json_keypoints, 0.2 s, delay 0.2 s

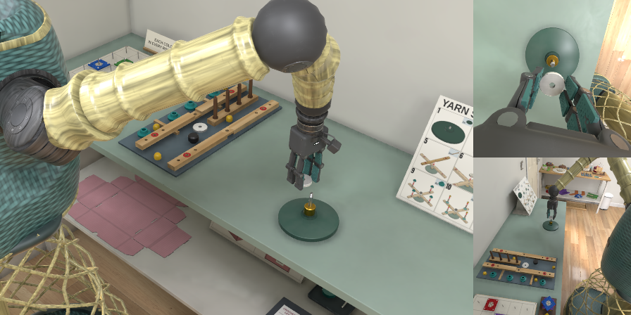R 643 -357 139, -1 1 -100, -100 0 1, 42. Base. Camera -237 -1224 1109, 49 63 -60, 80 -60 2
{"arm": {"points": [644.2, -358.1, 258.8, 674.2, -357.0, 138.6, 612.5, -357.1, 139.0]}, "base": [0.0, 0.0, 0.000]}

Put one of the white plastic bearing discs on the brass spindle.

{"arm": {"points": [643.9, -364.7, 253.9, 669.0, -364.2, 133.7, 617.0, -364.3, 134.1]}}
